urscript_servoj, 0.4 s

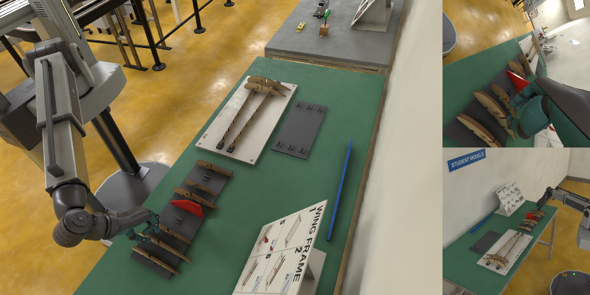R joints 43 82 185 42 -91 -140, 603 -344 65, 40 -3 -92, 7 100 0, 18, tips 15 31 122, 24 64 123, 6 64 123, -9 31 78, -19 32 71. Torso joints 714. Base. Camera 1014 -538 794, -36 57 -74, 90 41 -12
servoj([0.7515, 1.4249, 0.185, 0.7280, -1.5936, -2.4353])
rq_move(207)
set_thumb([0.015, 0.031, 0.122])
set_index([0.024, 0.064, 0.123])
set_middle([0.006, 0.064, 0.123])
set_ring([-0.009, 0.031, 0.078])
set_little([-0.019, 0.032, 0.071])
set_torso([0.714])
set_base([0.000, 0.000, 0.0000])

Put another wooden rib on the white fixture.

servoj([0.7522, 1.4095, 0.187, 0.7268, -1.5879, -2.4527])
rq_move(206)
set_index([0.024, 0.063, 0.123])
set_little([-0.018, 0.033, 0.070])
set_base([0.000, 0.000, 0.0001])
